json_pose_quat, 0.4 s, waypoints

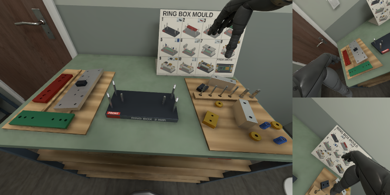R 553 -260 227, 21 -4 -98, 98 -1 21, 96, tips 15 -12 123, 21 106 124, 4 106 125, -13 107 122, -28 104 102. L 369 343 277, 0 0 -100, -100 0 0, 96, tips 15 12 123, 21 -106 124, 4 -106 125, -13 -107 122, -28 -104 102. Base. Head -4 30. Camera 227 -7 336, 68 -7 -73, -7 -100 2
{"right": {"position": [0.553, -0.260, 0.227], "rotation": [0.088, 0.706, 0.699, 0.063], "gripper": 0.096, "thumb": [0.015, -0.012, 0.123], "index": [0.021, 0.106, 0.124], "middle": [0.004, 0.106, 0.125], "ring": [-0.013, 0.107, 0.122], "little": [-0.028, 0.104, 0.102]}, "left": {"position": [0.369, 0.343, 0.277], "rotation": [0.001, 0.707, -0.707, 0.000], "gripper": 0.096, "thumb": [0.015, 0.012, 0.123], "index": [0.021, -0.106, 0.124], "middle": [0.004, -0.106, 0.125], "ring": [-0.013, -0.107, 0.122], "little": [-0.028, -0.104, 0.102]}, "base": [0.000, 0.000, 0.000], "head": [-0.078, 0.525]}

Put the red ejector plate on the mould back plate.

{"right": {"position": [0.531, -0.276, 0.209], "rotation": [0.035, 0.751, 0.658, 0.030]}, "head": [-0.076, 0.525]}
